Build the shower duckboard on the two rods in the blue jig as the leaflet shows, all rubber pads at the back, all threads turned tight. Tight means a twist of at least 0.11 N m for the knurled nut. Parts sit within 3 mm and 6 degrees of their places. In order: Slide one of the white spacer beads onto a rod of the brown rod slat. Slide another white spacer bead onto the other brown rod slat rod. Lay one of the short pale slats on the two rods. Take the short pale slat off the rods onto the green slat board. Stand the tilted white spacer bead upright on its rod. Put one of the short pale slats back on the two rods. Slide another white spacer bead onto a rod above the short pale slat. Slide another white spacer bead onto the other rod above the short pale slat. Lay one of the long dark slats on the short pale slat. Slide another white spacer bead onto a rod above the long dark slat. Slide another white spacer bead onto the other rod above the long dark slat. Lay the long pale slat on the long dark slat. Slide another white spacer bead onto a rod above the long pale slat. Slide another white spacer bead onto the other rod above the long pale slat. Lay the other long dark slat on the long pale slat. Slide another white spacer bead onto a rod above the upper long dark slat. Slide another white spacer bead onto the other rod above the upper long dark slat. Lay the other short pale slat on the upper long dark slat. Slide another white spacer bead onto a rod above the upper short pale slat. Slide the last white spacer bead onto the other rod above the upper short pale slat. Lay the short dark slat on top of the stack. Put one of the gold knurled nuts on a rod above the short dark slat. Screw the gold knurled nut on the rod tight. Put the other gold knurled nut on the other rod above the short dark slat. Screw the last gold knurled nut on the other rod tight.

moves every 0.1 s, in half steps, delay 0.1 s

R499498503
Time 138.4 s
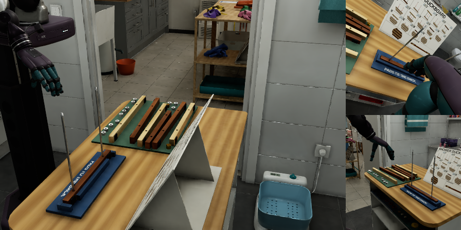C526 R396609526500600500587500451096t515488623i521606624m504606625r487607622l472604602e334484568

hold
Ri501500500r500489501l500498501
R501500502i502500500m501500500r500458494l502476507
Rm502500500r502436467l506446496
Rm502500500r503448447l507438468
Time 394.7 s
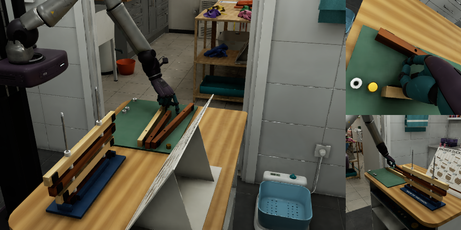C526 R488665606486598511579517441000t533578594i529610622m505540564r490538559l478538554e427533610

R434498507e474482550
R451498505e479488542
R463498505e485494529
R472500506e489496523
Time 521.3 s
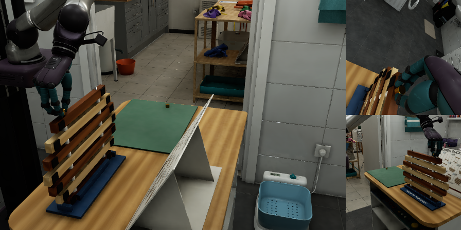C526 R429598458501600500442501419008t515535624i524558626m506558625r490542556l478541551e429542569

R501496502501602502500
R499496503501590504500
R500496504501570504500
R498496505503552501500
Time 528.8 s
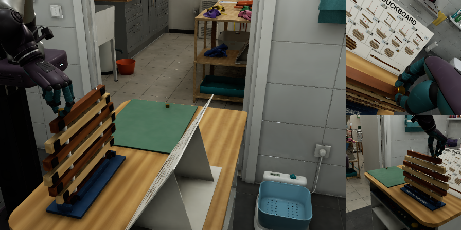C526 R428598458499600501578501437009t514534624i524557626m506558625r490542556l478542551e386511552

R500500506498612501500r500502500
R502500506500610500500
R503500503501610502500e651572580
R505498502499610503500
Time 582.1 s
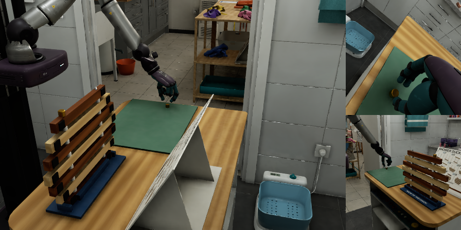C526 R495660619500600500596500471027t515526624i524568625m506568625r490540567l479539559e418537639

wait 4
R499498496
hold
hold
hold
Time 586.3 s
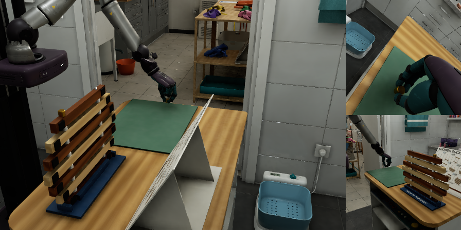C526 R495655617500600500596500473008t515534624i523559625m506556625r490541557l478541551e416532635

R468416431501484502500
R462422414500480500500
R456426405500476500500
R456428403500476500500
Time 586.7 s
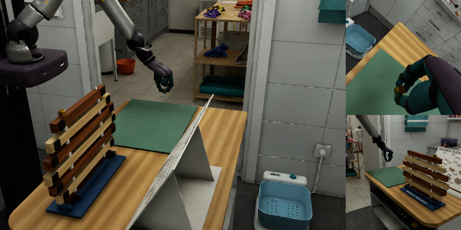C526 R489642605500600500598500482008t515534624i523559625m506556625r490542556l478542551e412515611

R456430405500476500500
R458432409502476499500
R460434410502476499500
R460436410500478500500
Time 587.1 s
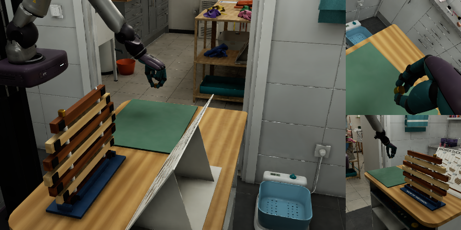C526 R482630589500600500600500497008t515534624i523559625m506556625r490542556l478542551e400506584

R460438408500478500500e415484391
R456438405501478502500e411490405
R454438400503476501500e410496412
R454440393502476499500e411502420
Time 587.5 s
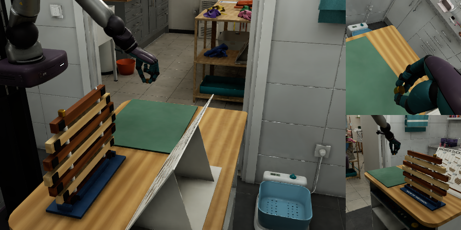C526 R475618572500600499599501512008t515534624i523559625m506556625r490542556l478542551e384504565

R451444392502476499500
R451450390502476499500
R451452390500476500500
R450456388500476500500
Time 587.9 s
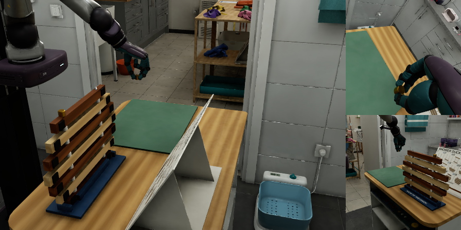C526 R466608552500600500596500527008t515534624i523559625m506556625r490542556l478542551e369505554

R450458388501476502500
R448458389501476502500
R449458391503476501500
R449458391500476500500
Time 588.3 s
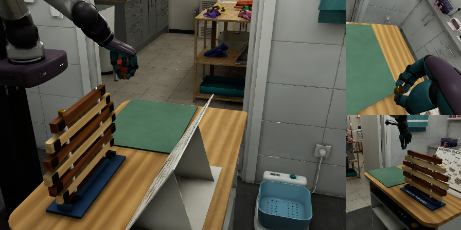C526 R457600530500600500590500543008t515534624i523559625m506556625r490542556l478542551e361508547

R449460391500476500500
R449460391500476500500
R451466397501478502500
R457476407501480502500
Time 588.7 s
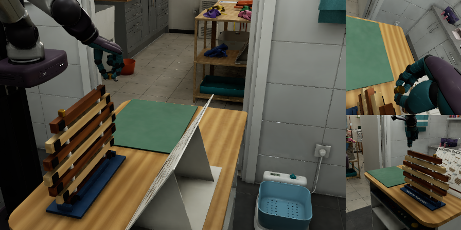C526 R449593512500600500584500555008t515534624i523559625m506556625r490542556l478542551e358514539

R468492431500484500500
R480508458500490500500
R489514483
R496510495
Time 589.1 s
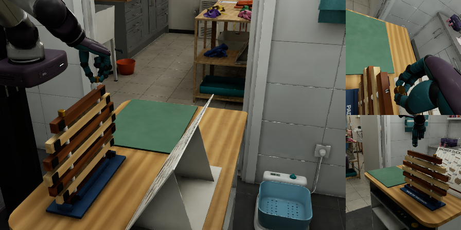C526 R443593500500600500578500562008t515534624i523559625m506556625r490542556l478542551e358519533

R498504501
hold
hold
hold
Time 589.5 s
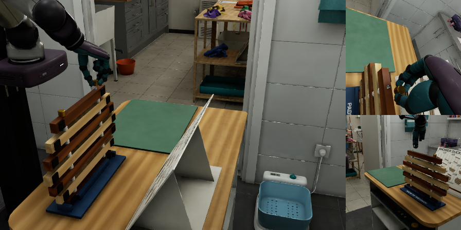C526 R443594499500600500578500562008t515534624i523559625m506556625r490542556l478542551e358520533

hold
hold
R498498505
R498498507
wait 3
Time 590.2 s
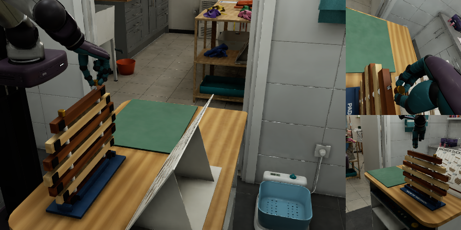C526 R443594500500600500578500562008t515534624i523559625m506556625r490542556l478542551e358520533

R493500515
R490502525
R490504525
R493504515
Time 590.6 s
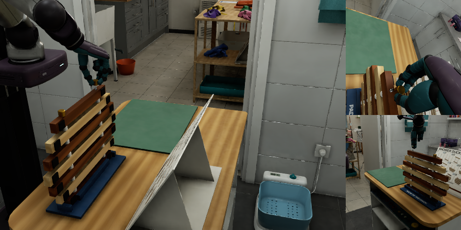C526 R442595503500600500578500562008t515534624i523559625m506556625r490542556l478542551e357518535

R496506508
R497508503
R497510503
R497510503
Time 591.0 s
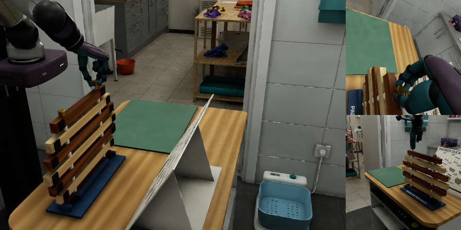C526 R442596503500600500578500562008t515534624i523559625m506556625r490542556l478542551e356518535

R499510503
R499508503
R499504503500512500500
R497500503500528500500
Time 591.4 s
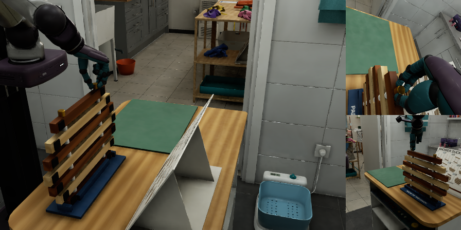C526 R442598503500600500579500561008t515534624i523559625m506556625r490542556l478542551e356518535

R497500503498552501500
R497500503498570501500t501512496i499493498m500495497r500501500
R497500503498590501500t501514496i499492498m500494497
R497500503500602500500
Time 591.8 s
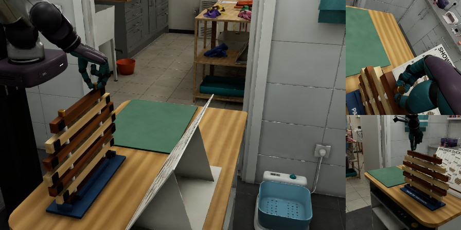C526 R442598503499600500599501517008t514534624i524558625m506556625r490543556l478542551e354510544

R497500503500610500500
R498500505498608501500
R498500505497596499500
R500500504497582499500
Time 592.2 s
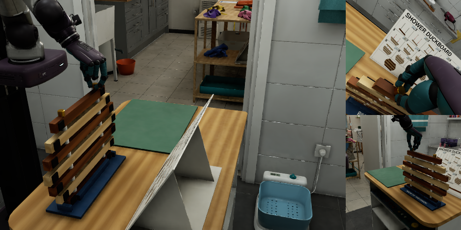C526 R442598503499600500592501460008t513533624i524557625m506556625r490543556l478542551e361500563

R500500504500572500500t504514495
R500500504500566500500
R500500504498564501500
R500500504498562501500
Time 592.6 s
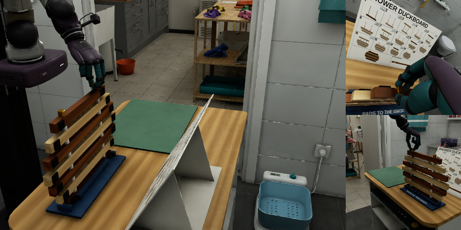C526 R442598504500600501566500425008t514534624i524558625m506556625r490543556l478542551e371497576

R500500504498564501500
R501500504501572502500
R501500504499582503500
R501500504499592503500
